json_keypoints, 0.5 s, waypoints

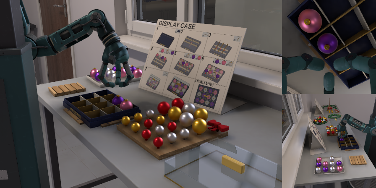R 76 -361 78, 0 0 -100, 58 81 -1, 18, tips 0 -17 136, 15 9 136, -15 9 136. Base. Camera -1078 -404 449, 94 -3 -33, -4 -100 -3
{"arm": {"points": [76.2, -360.0, 198.3, 64.7, -376.1, 78.4, 86.9, -345.0, 78.2], "thumb": [0.0, -17.3, 136.4], "index": [15.2, 8.8, 136.5], "middle": [-15.1, 8.7, 136.3]}, "base": [0.0, 0.0, 0.000]}

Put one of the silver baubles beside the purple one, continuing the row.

{"arm": {"points": [262.6, -352.6, 199.4, 251.8, -369.1, 79.5, 272.6, -336.6, 79.3], "thumb": [0.0, -17.6, 136.4], "index": [15.3, 8.9, 136.4], "middle": [-15.2, 8.9, 136.3]}}
